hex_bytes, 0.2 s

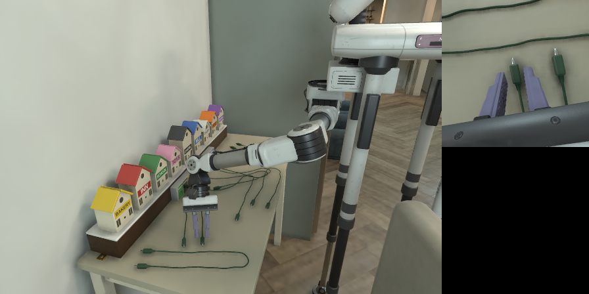R -78 613 712, 4 86 -50, -100 0 -7, 24. Base. Camera 642, -1 40 92, 100 3 0

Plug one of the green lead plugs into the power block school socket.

7EA7FA879800800800CE3800800800
